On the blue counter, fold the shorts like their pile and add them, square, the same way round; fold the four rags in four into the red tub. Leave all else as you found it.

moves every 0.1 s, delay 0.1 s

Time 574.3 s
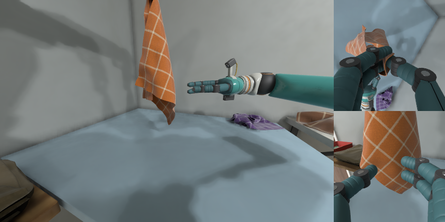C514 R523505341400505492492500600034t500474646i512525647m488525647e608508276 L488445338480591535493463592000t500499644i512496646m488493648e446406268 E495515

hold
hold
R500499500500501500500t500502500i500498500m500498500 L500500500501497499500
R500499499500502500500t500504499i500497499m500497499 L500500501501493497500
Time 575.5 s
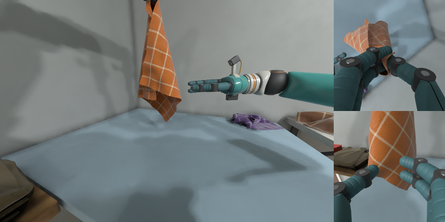C514 R522504339400506506506500600030t500476646i512523646m488523647e614509269 L488446340480593531450463578000t500498644i512496646m488494648e448407269 E495515

R499499497500505500500 L499500502502483494500
R499499498500505500500 L499500502502483494500
R500499498500505500500 L499501502502484494500
R500499497500506500500 L499500502501484494500
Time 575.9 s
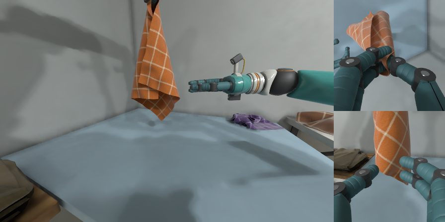C514 R522503338401506514514500599030t500476646i512523646m488523647e617509266 L487446341481594529429467562000t500498643i512495647m488495647e449407270 E495515

R499499497500506500500 L499500502501484494500
R499498497500505500500 L499501502502484494500
R499499498500505500500 L499501502502484494500
R499499498500505500500 L499500502501484494500
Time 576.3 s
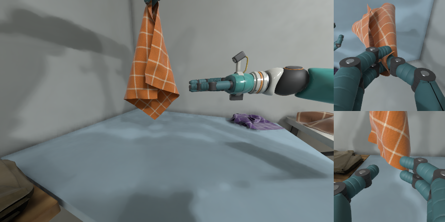C514 R522503337403506522522500597030t500476646i512523646m488523647e620508262 L487447342483595527413473541000t500498643i512495647m488496647e450408270 E495515

R500499497500505500500 L500500502500483495500
R500499497500506500500 L499501503500483495500
R499499498500506500500 L499501503501484495500m500522487
R499499497500505500500 L499501502501484495500
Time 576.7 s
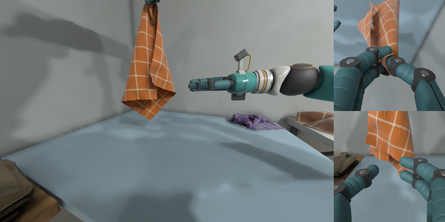C514 R522502336405506531531500595030t500476646i512523646m488523647e623507260 L487447343485596524403481517000t500498643i512495647m488496647e451409271 E495515

R499499497500505500500 L499500502500483495500
R499499498500505500500 L499501502500483495500
R500499498500505501500 L499501502501483495500
R499499497500505500500 L499500503501483495500
